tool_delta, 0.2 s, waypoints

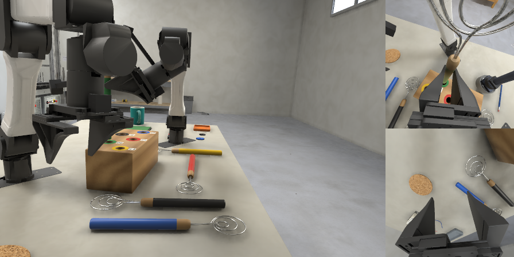R -212 152 459, -2 100 -5, 59 5 81, 75. L -216 38 699, -81 56 -17, -18 3 98, 19. Camera 298, 1 20 98, 100 -5 0

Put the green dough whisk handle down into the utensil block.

R500500500500500500500 L498498502500500500490
